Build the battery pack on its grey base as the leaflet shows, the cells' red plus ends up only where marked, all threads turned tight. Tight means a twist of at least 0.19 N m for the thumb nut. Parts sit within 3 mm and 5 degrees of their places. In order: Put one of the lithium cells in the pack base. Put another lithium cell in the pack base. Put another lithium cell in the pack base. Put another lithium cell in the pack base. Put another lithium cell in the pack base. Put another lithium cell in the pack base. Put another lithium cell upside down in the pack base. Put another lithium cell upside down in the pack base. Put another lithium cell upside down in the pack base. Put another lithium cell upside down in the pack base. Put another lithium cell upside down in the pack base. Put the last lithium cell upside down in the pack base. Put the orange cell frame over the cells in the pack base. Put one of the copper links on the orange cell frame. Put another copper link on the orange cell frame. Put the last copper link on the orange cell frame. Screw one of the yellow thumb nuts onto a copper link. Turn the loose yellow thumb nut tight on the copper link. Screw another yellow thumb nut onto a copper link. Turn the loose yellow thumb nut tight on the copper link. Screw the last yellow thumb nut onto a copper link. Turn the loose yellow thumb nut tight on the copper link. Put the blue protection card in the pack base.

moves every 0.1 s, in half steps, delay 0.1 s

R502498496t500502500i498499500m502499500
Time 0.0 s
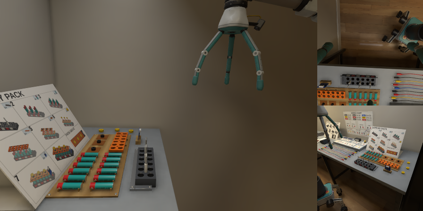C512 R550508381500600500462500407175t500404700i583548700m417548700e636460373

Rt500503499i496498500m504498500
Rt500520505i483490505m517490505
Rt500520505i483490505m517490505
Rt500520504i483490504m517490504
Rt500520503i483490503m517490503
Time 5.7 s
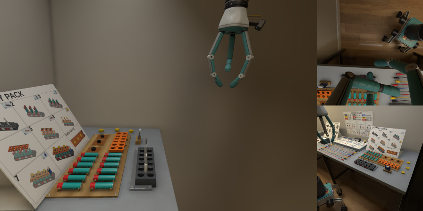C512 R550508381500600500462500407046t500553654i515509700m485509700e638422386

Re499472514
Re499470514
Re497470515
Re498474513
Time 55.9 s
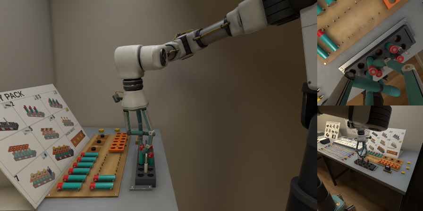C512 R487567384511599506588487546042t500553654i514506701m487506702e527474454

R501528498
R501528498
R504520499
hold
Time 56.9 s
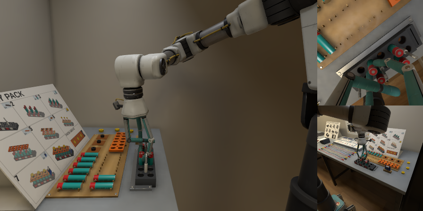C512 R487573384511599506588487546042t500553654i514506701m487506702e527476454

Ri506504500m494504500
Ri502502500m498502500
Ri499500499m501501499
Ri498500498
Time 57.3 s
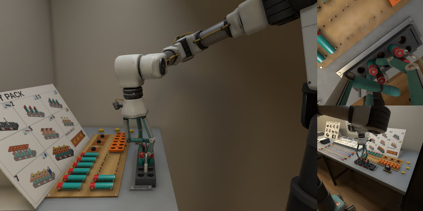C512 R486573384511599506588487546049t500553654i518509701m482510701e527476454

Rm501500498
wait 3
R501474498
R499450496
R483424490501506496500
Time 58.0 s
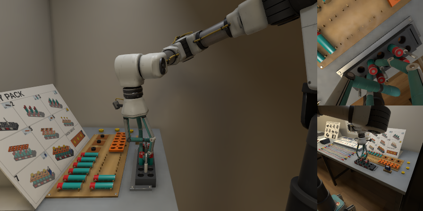C512 R486571384511599506588487546049t500553654i517510700m483510699e527476454

R462420479502512491500
R427442463504522483500
R398476447506530474500
R377502436506536468500
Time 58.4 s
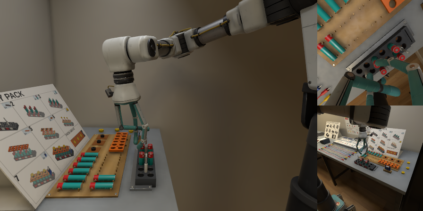C512 R480561381517598506590482539049t500553654i517510700m483510699e522472451

R374520430508540465500
R388540437511538468500
R407562449513536470500
R437572464511528477500e449534354
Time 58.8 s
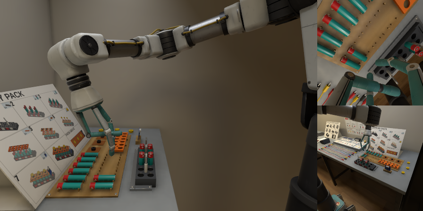C512 R463563372534594504591466522049t500553654i517510700m483510699e506476429

R464570480509520485500
R484552492
R496532499
hold
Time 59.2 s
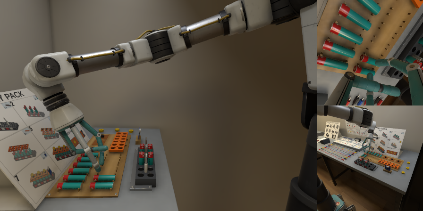C512 R455575367546589504589454508049t500553654i517510700m483510699e499481409

hold
R501500498500500500500
hold
hold
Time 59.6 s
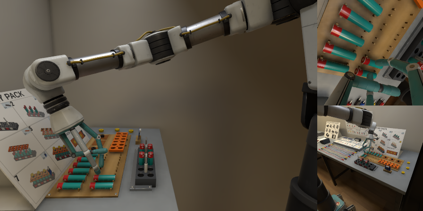C512 R455576368545589504589455508049t500553654i517510700m483510699e499482408

hold
R504512499
R504526499
R504540501
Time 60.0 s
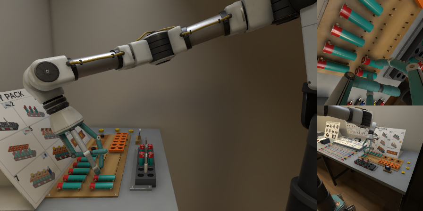C512 R455577368545589504589454508049t500553654i517510700m483510699e499482407

R502542500
R502530500
hold
R504504499
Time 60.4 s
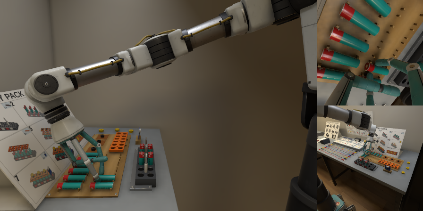C512 R455583368546589503589454508049t500553654i517510700m483510699e500485404

hold
hold
hold
Ri496498501m504498501
hold
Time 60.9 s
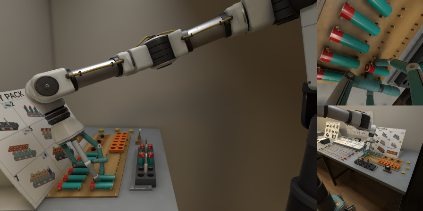C512 R455584368545589504589454508049t500553654i517510700m483510699e500486404

Ri495498501m504498501
Ri494497500m505497500
Ri494497499m505497500
Ri492496499m506498500
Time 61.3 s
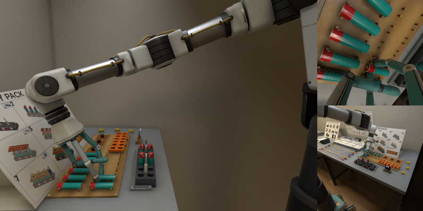C512 R455584368545589504589454508044t500553654i514507701m486508701e500486404

Rm507498499
hold
Ri493498498
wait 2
R501476498
R504454499501502504500
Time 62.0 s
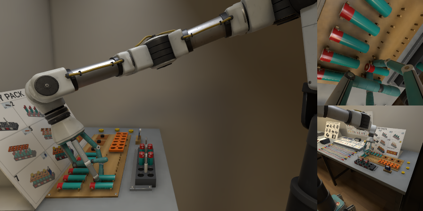C512 R455584368545589504589454508043t500553654i513507702m486507702e500486404

R514438499499502515500
R529436501498500527500e525462615
R546442501498500540500
R558454502495500553500
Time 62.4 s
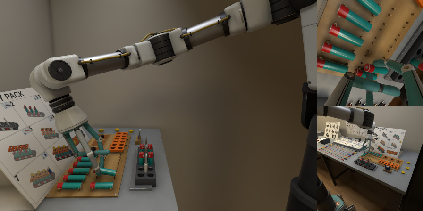C512 R457576368537593504592462507043t500553654i513506702m486507702e501482414

R568466500493500562500
R578482497493500570500
R583492494492500574500
R578500491492498568500
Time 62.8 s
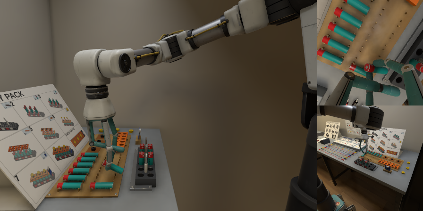C512 R464572369504600502600496507043t500553654i513506702m486507702e512478437

R566502490492498558500
R543500491493498539500
hold
hold
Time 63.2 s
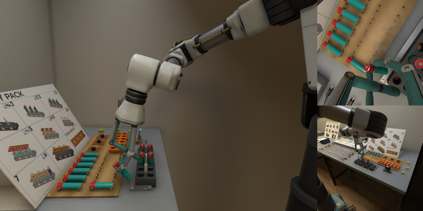C512 R471572368474597498596526508043t500553654i513506702m486507702e525482450

hold
hold
hold
R512496499
